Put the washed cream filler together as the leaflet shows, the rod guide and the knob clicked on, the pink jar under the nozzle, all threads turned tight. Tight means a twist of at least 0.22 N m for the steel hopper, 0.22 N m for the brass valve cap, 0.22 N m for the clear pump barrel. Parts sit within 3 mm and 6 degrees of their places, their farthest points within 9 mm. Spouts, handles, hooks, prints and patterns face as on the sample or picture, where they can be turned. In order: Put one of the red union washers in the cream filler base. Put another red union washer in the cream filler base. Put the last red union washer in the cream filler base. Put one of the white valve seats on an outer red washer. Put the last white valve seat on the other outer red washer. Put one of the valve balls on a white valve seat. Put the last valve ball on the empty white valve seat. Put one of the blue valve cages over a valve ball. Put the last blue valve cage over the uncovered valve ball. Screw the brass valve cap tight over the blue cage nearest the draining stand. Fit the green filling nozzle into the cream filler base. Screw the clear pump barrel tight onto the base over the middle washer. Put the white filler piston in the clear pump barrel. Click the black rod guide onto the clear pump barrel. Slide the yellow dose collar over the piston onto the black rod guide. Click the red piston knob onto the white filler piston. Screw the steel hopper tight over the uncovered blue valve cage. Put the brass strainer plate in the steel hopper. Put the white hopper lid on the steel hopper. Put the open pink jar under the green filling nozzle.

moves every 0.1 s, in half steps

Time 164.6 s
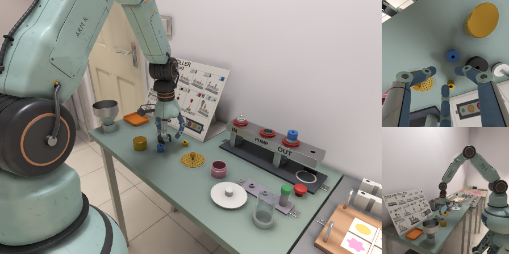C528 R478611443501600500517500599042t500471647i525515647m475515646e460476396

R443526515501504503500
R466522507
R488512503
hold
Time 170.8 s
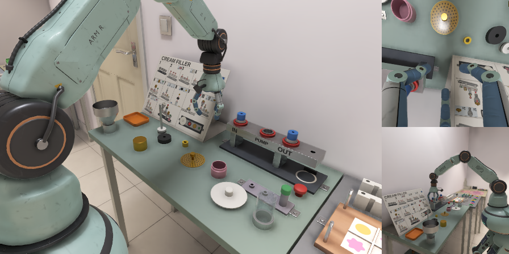C528 R515592455501600500454500589064t500460647i535520647m465520647e474483394

R394526504499466502500
R393528500500464500500
R391530496500462500500
R394528493499464502500
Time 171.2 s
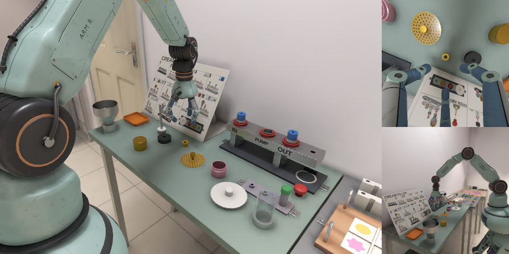C528 R492598455501600500431501573065t500460647i535520647m465520647e464478395

R395528492499464502500
R396528490499466502500
R394530487499468502500
R397530486499472502500
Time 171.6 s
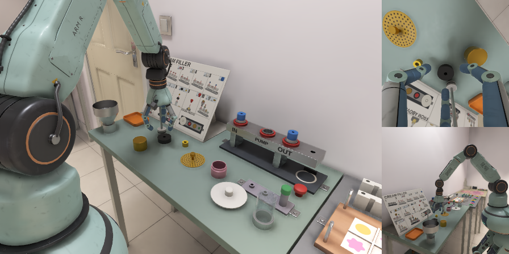C528 R469604452501600500416501554065t500460647i535520647m465520647e455476397

R398530484499476502500
R411528483502482501500
R434524487502490501500
R460518491499496502500
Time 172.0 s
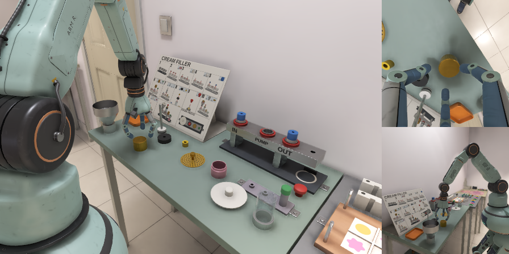C528 R452610449501600501410500544065t500460647i535520647m465520647e447476398

R485508495
R496502498
hold
hold
R501508498
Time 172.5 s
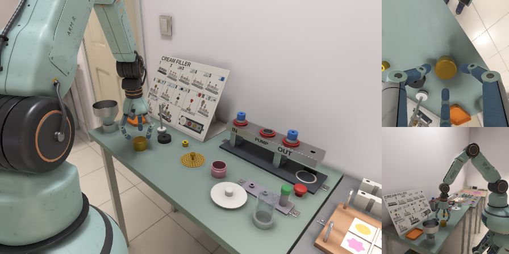C528 R451611449500600500410500544065t500460647i535520647m465520647e446476399

R502518496
R502528496
R503534499t500505500i496498500m504497500
R500530500
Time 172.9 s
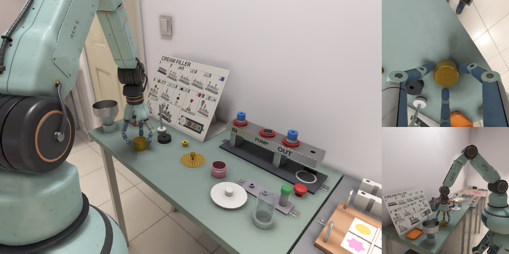C528 R451617448500600500410500544061t500462647i534519647m467519647e447479402

R500522500t500505500i495497500m504498500
R500510500t500505500i495497500m504498500
Rt500505500i496497500m504498500
Rt500505500i496497500m504498500
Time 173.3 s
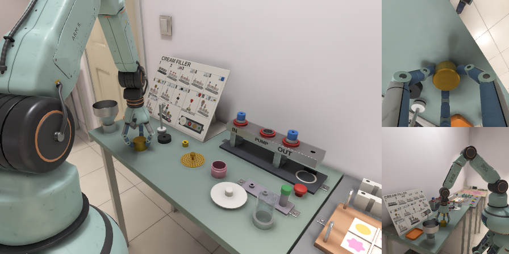C528 R451619448500600500410500544050t500468647i529517647m471516646e447481404

Rt500505500i500500499m504498500
Rt500500499m504498500
Rt500509497i488493496m510494496
Rt500518493i476486490m521488490
R510492498t500525490i468482484m529483484
R522482494
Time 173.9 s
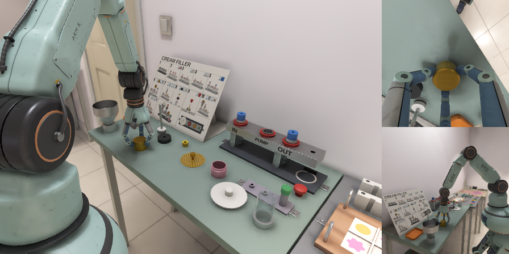C528 R452618448500600500410500544045t500471646i528516646m474515646e448481403

R544470489500498500500
R566460483500494500500
R585456480500490500500i471482485
R593458477500488500500
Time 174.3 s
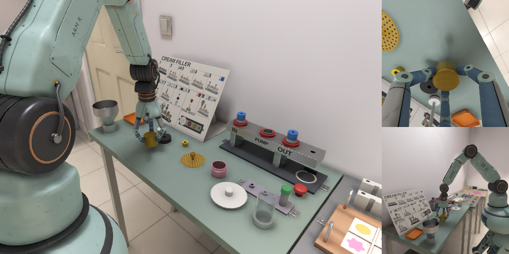C528 R465611445500600500408500540045t500471646i527516646m474515646e453476397

R597460477501488498500
R595462476499486497500
R598462475499484497500
R597462477500482500500
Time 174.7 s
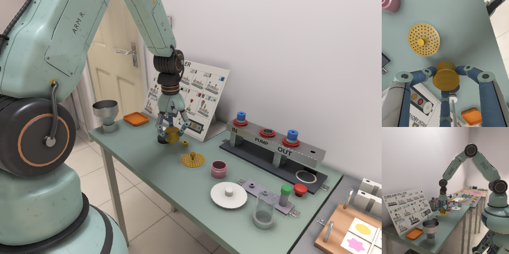C528 R486603440500600500405500530045t500471646i528516646m474515646e462472390

R595464476500482500500
R595466476499482497500
R598466475499480497500
R598466475498480499500m529485485
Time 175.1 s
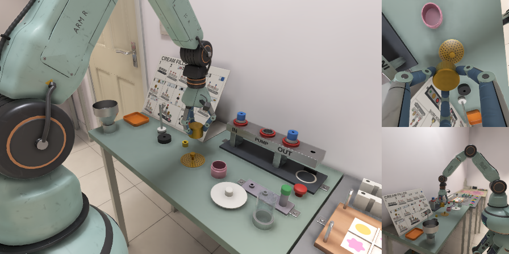C528 R507596435500600500401500516045t500471646i528516646m474515646e469472385

R595468476498480499500
R597468477501480498500
R600468476501482498500
R598468475498482499500
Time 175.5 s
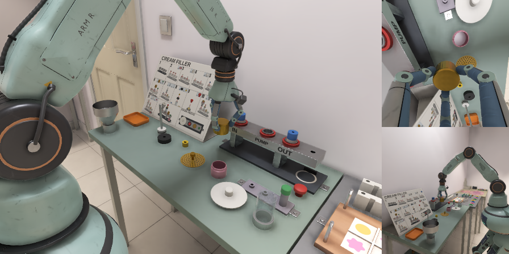C528 R528589430500600501400500502045t500471646i528516646m474515646e477474381

R598470475498482499500
R598470475501482498500
R600472476501482498500
R598474475499484497500
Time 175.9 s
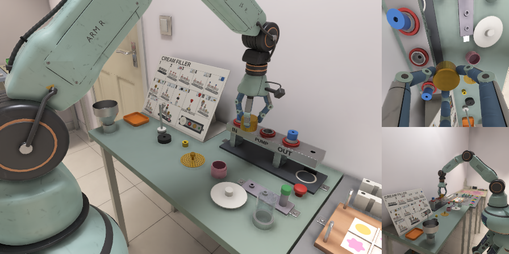C528 R549583424499600500401500488045t500471646i528516646m474515646e487479379

R600476476498486499500
R600478476500488500500
R593484477501490498500
R580492480501492498500i469484485
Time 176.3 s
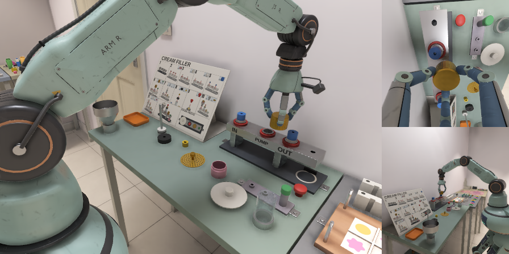C528 R571579419499600500402499479045t500471646i528515646m474515646e499490378

R558502486
R534510491
R514506497
hold
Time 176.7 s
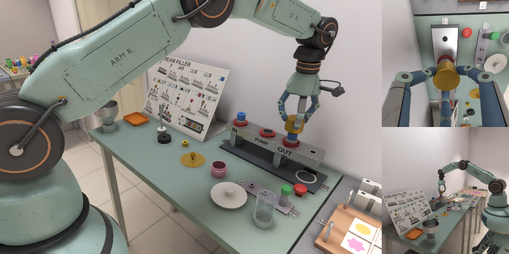C528 R580580417499600500403499477045t500471646i528516646m474515646e505497377

hold
R500498500
R500500500
R500506500
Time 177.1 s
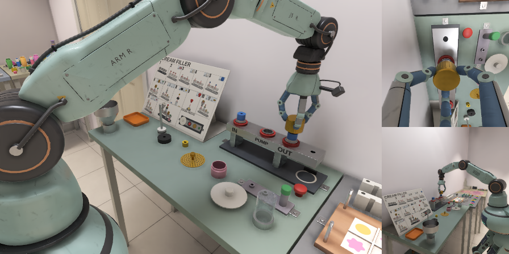C528 R580581417500600500403500477045t500471646i528516646m474515646e505497377

R500512500
R500514500500498500500
R500516500
R500520500
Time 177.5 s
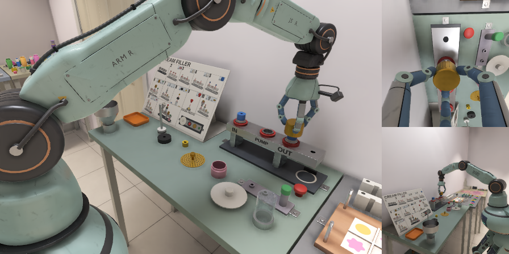C528 R580585417500600500403500476045t500471646i528516646m474515646e505498377

R500522500
R500518500
R500516500
R500514500
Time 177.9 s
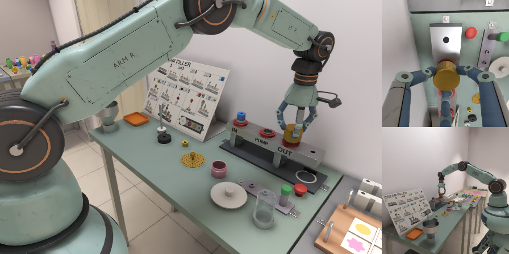C528 R580589417500600500403500476045t500471646i528516646m474515646e506500378

R498512499
R498506499
hold
hold
R500502500500548500500t500522490i470483484m529485484
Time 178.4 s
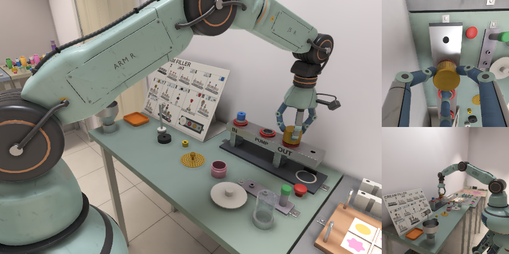C528 R580590417500600500403500476045t500471646i528516646m474515646e506501378

R500502500500594500500
R501502498500610500500
R499502497502610501500
R498502499503614499500
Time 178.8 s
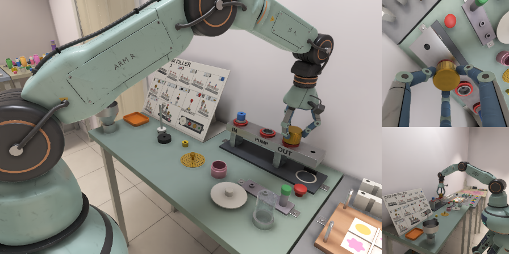C528 R580590417500600500413500549045t500471646i528516646m474516646e506501378

R498502499500612500500
R498500499500614500500
R497500501502610501500
R497502501503612499500
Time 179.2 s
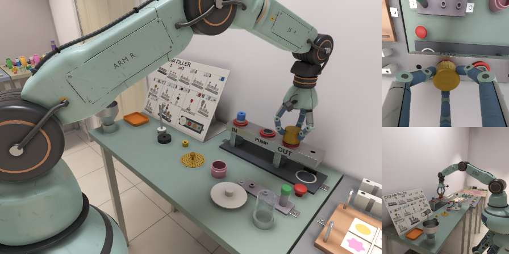C528 R580590417500600500478500598045t500471646i528516646m474515646e506500378

R499502502500612500500
R499500502500612500500
R498500504503612499500
R498502504503612499500
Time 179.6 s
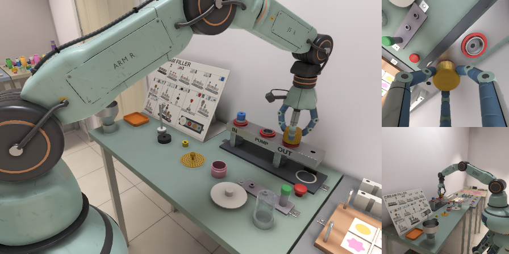C528 R579590416500600500558500581045t500471646i528516646m474515646e506500378

R498502504502612501500
R500500504500612500500
R500500504500614500500
R500502504501612498500
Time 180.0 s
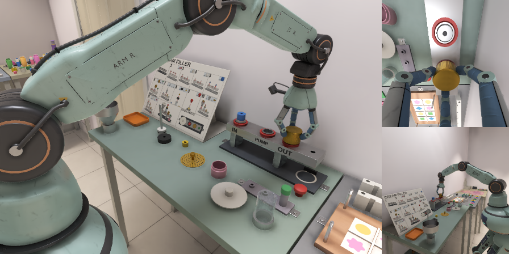C528 R579590417499600499599501512045t500471646i528516646m474515646e506500378

R500502504501614498500
R503500503503612499500
R503500503503612499500
R503500503500612500500
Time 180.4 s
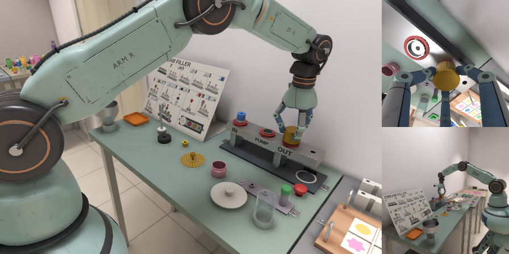C528 R579590417500600500575500434045t500471646i528516646m474516646e506500378

R503500503500612500500
R504500502501614498500
R504500502501612498500
R504500502502614501500
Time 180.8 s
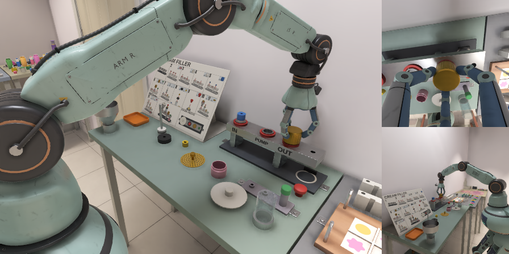C528 R579591417500600500502500400045t500471646i528516646m474516646e506501378

R504500502502614501500
R503502499501614498500i469484485
R503500499501604498500
R503500499500566500500
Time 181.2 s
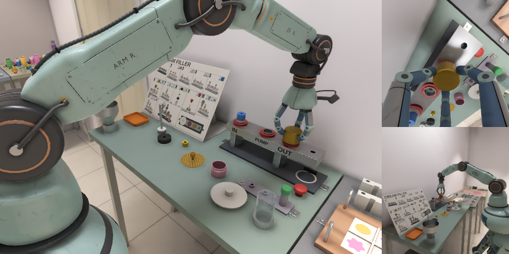C528 R579591417500600500428500431045t500471646i528516646m474516646e506501378

hold
hold
hold
R500498500500500500500
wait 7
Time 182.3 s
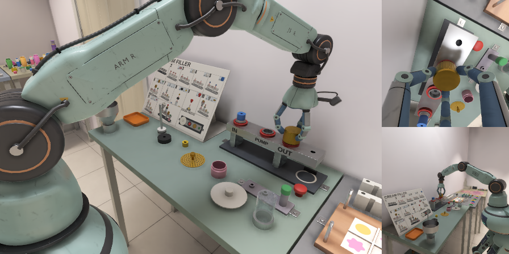C528 R580591417500600500421500438045t500472646i528516646m474516646e506501378

R500502500500498500500t500516494i477488491m522489490
R500502500500494500500t500505498i493496498m507497498
R500502500500490500500t500499500i501500500m499501500
R500504500500482500500t500497500i503501500m497502500
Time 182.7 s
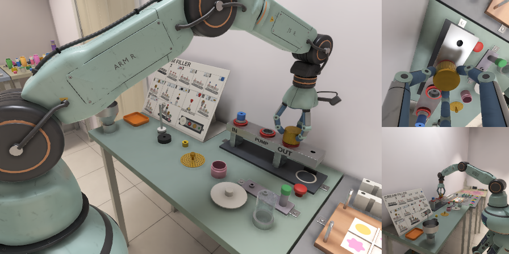C528 R580591417500600500424499435047t500470646i529517647m473516646e507501378

R501504498500448500500t500494500i504502500m496502500
R501502498500412500500t500492500i505503500m495503500
R500498500500392500500i503501500
R498498499501390498500t500497500i501500500m498501500
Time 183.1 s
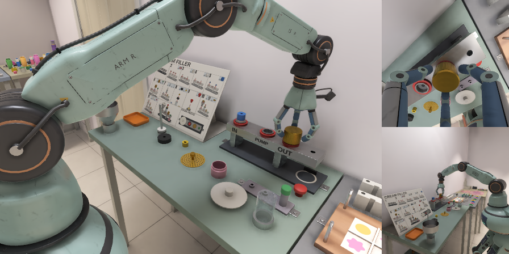C528 R580591417500600500470500405060t500463646i533520647m468519646e507501378

R498500499501390498500
R500500500500388500500
R500500500498390499500
R500500500498388499500
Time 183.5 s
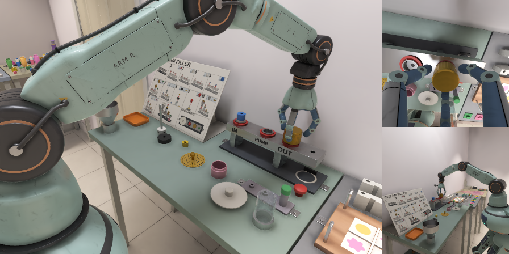C528 R579591417500600500550500413060t500462646i533519647m467519646e506500378

R500500500500390500500
R500502500499390502500
R502500501498388499500
R502500501498390499500
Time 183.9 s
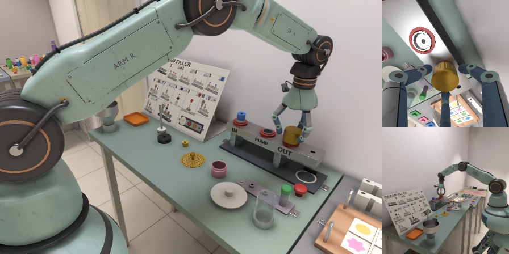C528 R580591417500600500597500478060t500462646i533519647m467519646e506501378

R500500500500390500500
R500500500500390500500
R500500500498388499500
R500500500498390499500
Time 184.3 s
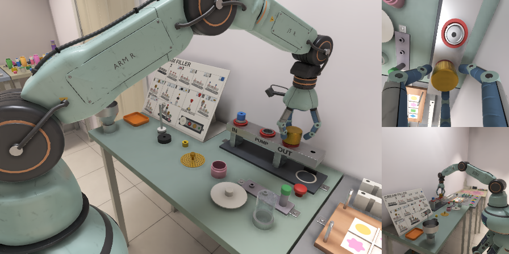C528 R580591417500600500583500556060t500462646i533519647m467519646e506500378

R500500500497390501500
R500500500497392501500
R500500500500388500500
R498500499500390500500
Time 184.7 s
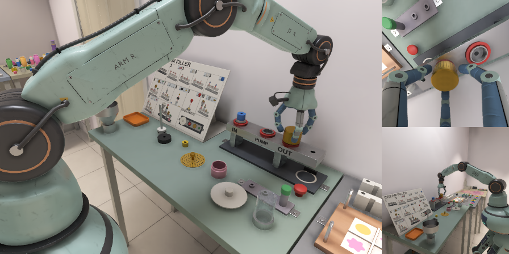C528 R580591417500600500514500599060t500462646i533519647m467519646e506501378

R500500500498390499500
R500500500498392499500
R500500500500390500500
R500500500500390500500
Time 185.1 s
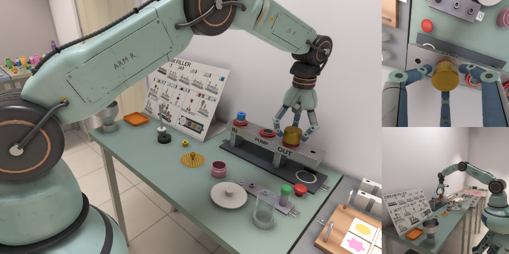C528 R579591417500600500438500579060t500462646i533519647m467519646e506501378

R500500500498388499500
R500500500498388499500
R500500500498390499500
R500500500500396500500t500504500i495498500m504498500
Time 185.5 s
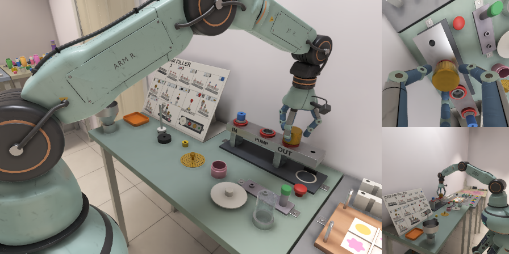C528 R579591417500600500400500507060t500462646i533519647m467519646e506500378

R500500500500426500500
R502500501500464500500i496497500m504498500
Rt500504500i496497500m504498500
R500500500500498500500i500499500m503498501
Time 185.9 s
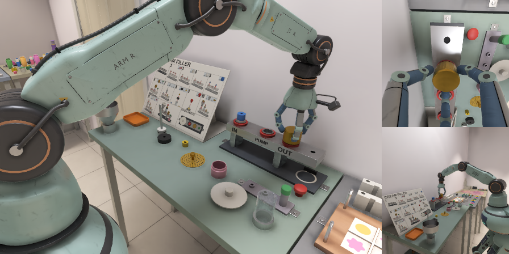C528 R580591417500600500404500472051t500466646i529517647m471517646e506501378

Rt500504501m504498501
Rt500504501m499500500
Rt500503499i494497498m506497498
Rt500511495i482490493m517490492
Rt500520491i472484486m528484486
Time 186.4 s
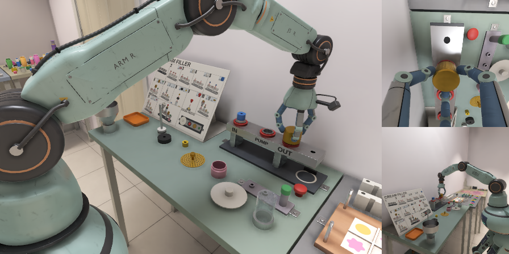C528 R580591417500600500404500472047t500470646i528516646m473516646e506501378

Rt500522490i470483484m530482483
Rm530483484
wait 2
R500498500500546500500i470484485
R500498500500592500500
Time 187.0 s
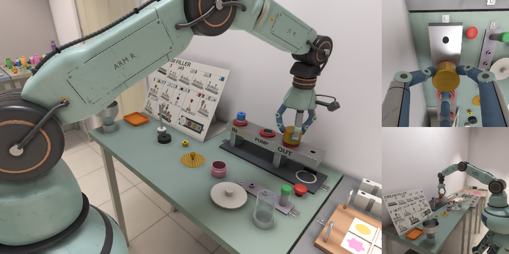C528 R580591417500600500401500484045t500471645i528515646m474515646e506501378

R500498500500612500500
R500498500500614500500
R500498500500612500500
R500498500503612499500
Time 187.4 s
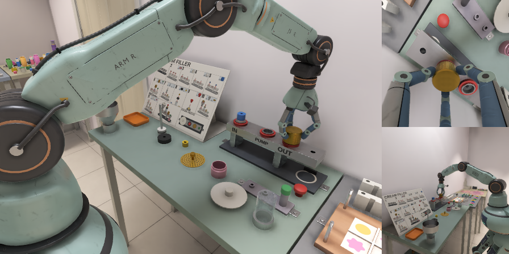C528 R580591417500600499422500563045t500471645i528515646m474515646e507501378

R500498500503612499500
R500498500500614500500
R499498502500614500500
R499498502502612501500
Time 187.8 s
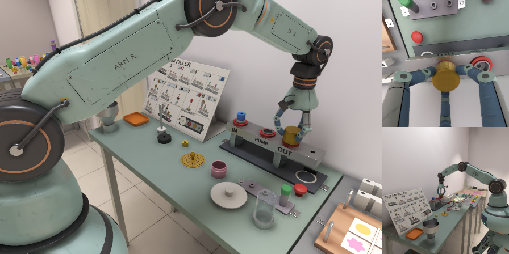C528 R580591417500600499495501600045t500470646i528515646m474515646e506501378

R499498502502612501500t500522491i469486485m528484485
R499498502502614501500
R499498502501612498500
R499498502501616498500
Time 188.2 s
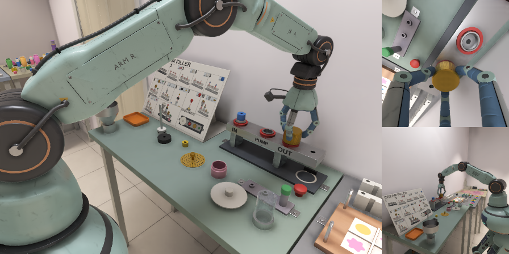C528 R579591417500600500571500570045t500470646i527515646m474514646e506501378

R499498502502614501500
R501498503502614501500m530485484
R501500503501614498500
R501498503501614498500
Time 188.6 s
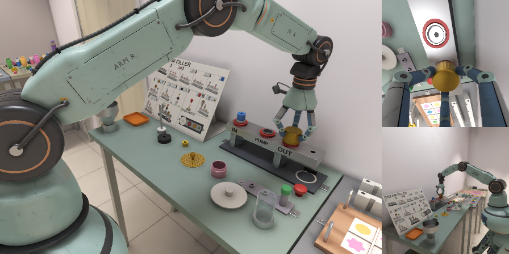C528 R579591417500600500600500493045t500470646i527515646m473514646e506501378

R501498503503612499500
R501500503503614499500
R501498503502612501500
R501498503500612500500
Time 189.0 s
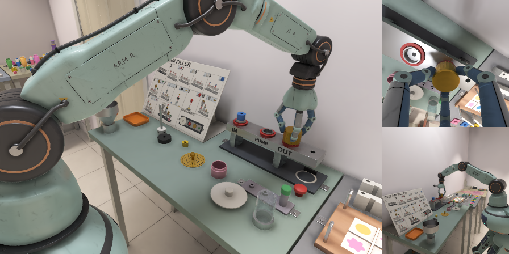C528 R579591417500600500562500421045t500471645i527516646m473515646e506501378

R502500501501614498500
R502498501501614498500
R502498501503614499500
R502500501502612501500
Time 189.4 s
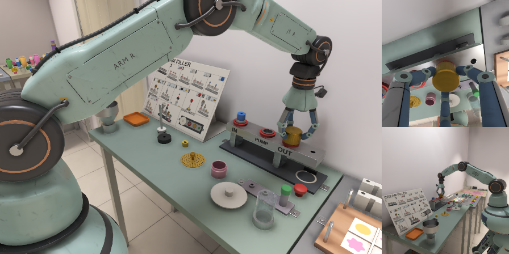C528 R579591417500600500483500401045t500471645i527516646m473515646e506500378

R502500501500616500500
R502498501500606500500
R500498500501566498500
hold
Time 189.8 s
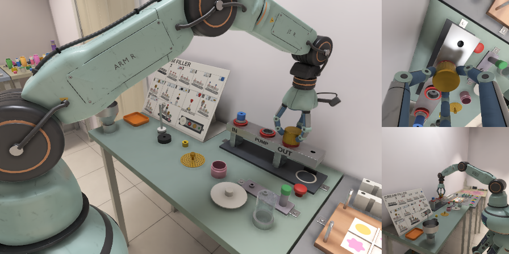C528 R580591417500600500423500436045t500471645i527516646m474515646e506501378

R500498500500504500500
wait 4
Rm531485484
hold
hold
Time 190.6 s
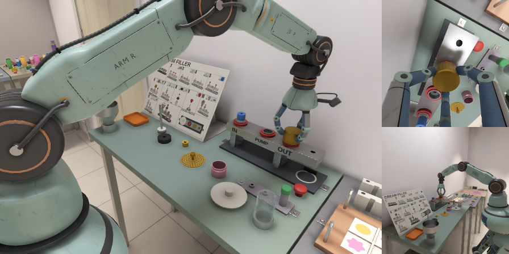C528 R580591417500600500422500438045t500471645i527516646m474515646e506501378

R500496500500498500500t500511496i484492494m516492494
R500496500500494500500t500499500i499500500m500499500
R500498500501490498500t500498500i502501500m498501500
R500498500501482498500t500496500i503501500m497502500
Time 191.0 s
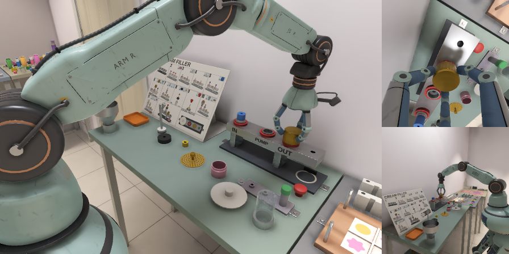C528 R580591417500600500425501434050t500469646i529518647m471516647e506501378

R500498500500446500500t500494500i505502500m496503500
R500500500497406501500t500494501m496504500
R500502500498388499500m497502500
R500502500500382500500i501500500
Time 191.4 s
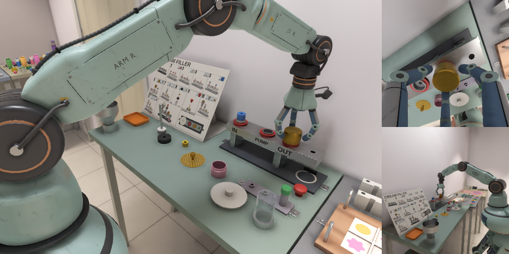C528 R580591417500600500484500401060t500463647i533519647m467519647e506501378

R499500497500384500500
R501500498498384499500
R500500500498384499500
R499500502500384500500
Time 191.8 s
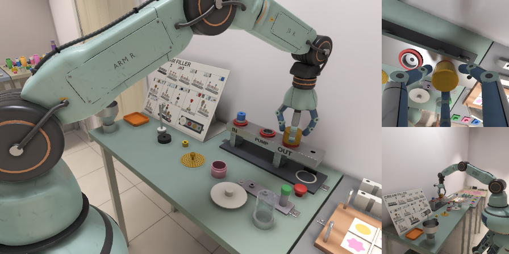C528 R579591417500600500565500424060t500462647i533519647m467519647e506500378

R500500500500386500500
R500500500498386499500
R500500500497382501500
R500500500497382501500
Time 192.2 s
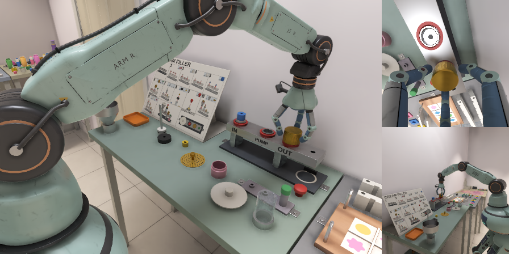C528 R580591417500600500600500501060t500462647i533519647m467519647e506501378

R500500500500384500500
R500500500500384500500
R500500500498386499500
R500500500498384499500
